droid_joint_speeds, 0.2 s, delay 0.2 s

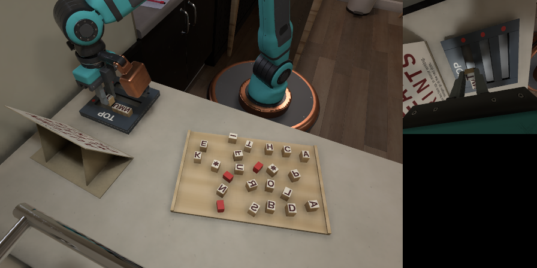R joints 46 14 95 0 71 -119, 559 -525 850, 0 0 -100, -95 30 0, 21. Camera 1045 -190 1363, -61 -8 -79, -15 99 2

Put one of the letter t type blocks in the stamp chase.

[0.00, 0.00, 0.00, 0.00, 0.00, 0.00, 1.00]
